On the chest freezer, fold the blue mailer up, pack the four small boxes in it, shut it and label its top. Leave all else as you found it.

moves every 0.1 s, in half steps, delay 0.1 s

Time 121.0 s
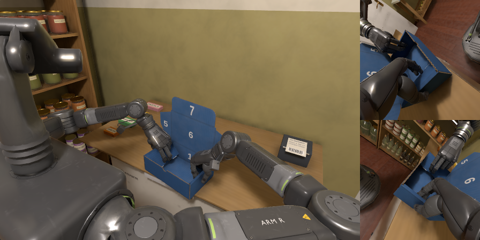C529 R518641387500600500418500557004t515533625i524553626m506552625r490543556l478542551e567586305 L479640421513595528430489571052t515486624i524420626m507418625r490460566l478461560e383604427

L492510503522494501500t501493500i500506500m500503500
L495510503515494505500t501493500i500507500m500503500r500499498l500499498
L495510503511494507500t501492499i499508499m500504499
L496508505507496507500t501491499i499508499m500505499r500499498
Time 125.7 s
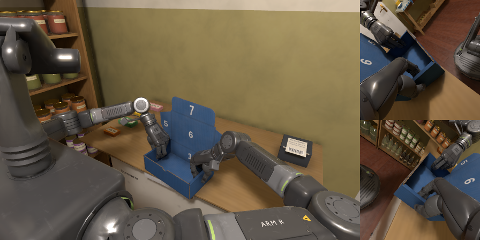C529 R518641387501600500418500557004t514533625i523553626m506552625r490543556l478542551e567586305 L476643424502600504433499574005t514465624i523445624m506446622r490456555l478458551e387606426

Lt503481493
Lm500501499
hold
Lt502484494i500503498m500499500
Lt502486496i500502499m500498501
Lt502487496
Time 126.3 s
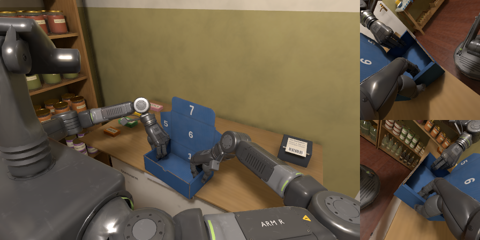C529 R518641387501600500418500557004t514533625i523553626m506552625r490543556l478542551e567586305 L476643424502600504433498574006t514465624i523444624m506445622r490456554l478458551e387606426

Lt502488497i500502500m500498501
L495530508i500501500
Lt502489497
hold
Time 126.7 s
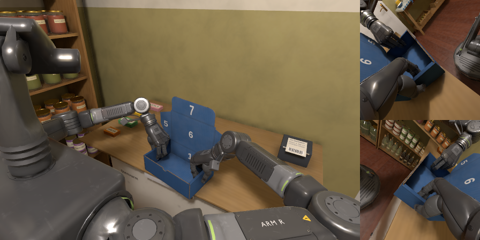C529 R518641387501600500418500557004t514533625i523553626m506552625r490543556l478542551e567586305 L476643424502600504433499574007t514466624i523444624m506443623r490457554l478458551e387606426

hold
L494530506t501492498r500500501
L496530505t500498499i500501500
Lt500501500i500499500
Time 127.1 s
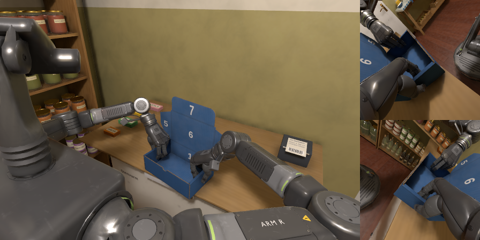C529 R518641387501600500418500557004t514533625i523553626m506552625r490543556l478542551e567586305 L476643424502600504433499574008t515467624i523444624m506443623r490456554l478458551e387606426

Lt500501500i500498500m500498500r500500501
Lt500501500i500497500m500497500
Li500497500m500496500
Lt500502499i500496500
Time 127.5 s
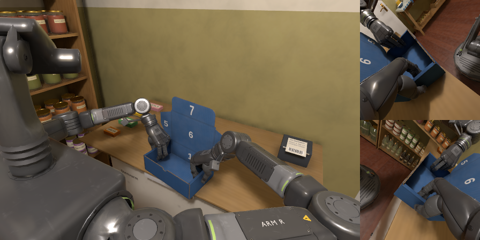C529 R518641387500600500418500557004t514534625i523553626m506552625r490543556l478542551e567586305 L476644424502600503432499574014t515470625i523442624m506441623r491457553l478458551e388606426

hold
hold
L491514508t500500501i501501501m501500502r499503514l501503509
L491502508i501501501
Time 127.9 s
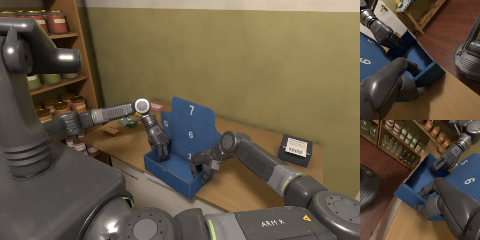C529 R518641387500600500418500557004t514534625i523553626m506552625r490543556l478542551e567586305 L476644424502600503432499574018t515472624i523439624m506439623r491457553l478458551e388606426

L493492507t500501501i500502501m500501502
L496490505i500504501m500504501r500500508e502488503
L498492504i500504500m500504500
L498496501i500501500m500505500
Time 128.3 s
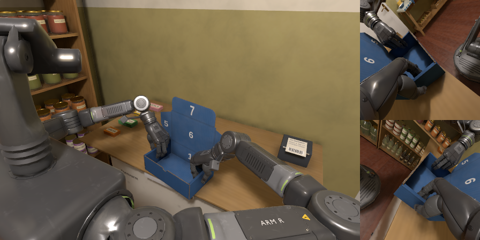C529 R518641387500600500418500557004t514533625i523553626m506552625r490543556l478542551e567586305 L475641425501600501432500573017t514473625i524441626m506441625r490460564l478461560e387605427

Lm500505500
Lt501496499i499503499m500501499
Lt501493499i499505499m500501499r500500499l501499499
Lr500500497l501499498
Ll501500497
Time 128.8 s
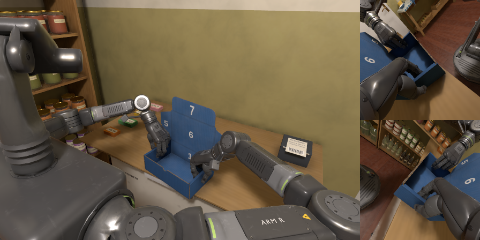C529 R518641388500600500418500557004t514534625i523553626m506552625r490543556l478542551e567586305 L475641425500600500432500573012t515470624i524442626m507443625r490460565l479461559e388604427

Lm500502499r500500497l500500497
Lr500499498
R499490498 L497490499t500493498i499506498m499504498
R499476498 L497480499t501486495i499510496m499507496r500499498l500499498
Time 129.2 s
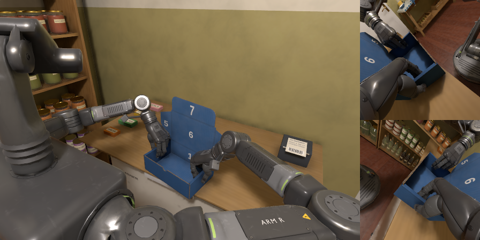C529 R518641388500600500418500557004t514534625i523553626m506552625r490543556l478542551e567586305 L475641425500600500432500573009t515466624i523442626m507443625r490460562l479461556e388604427

R497468514500496500500 L496472505t502483493i498512495m499509495r500500497
R495476534500492500500 L491474515500496500500t502484494r500500497l501499498
R493486556500488500500 L483482529500492500500t502483494i497512496m500508497r500499497l501499498
R490494570500486500500 L478490544500486500500l500499498
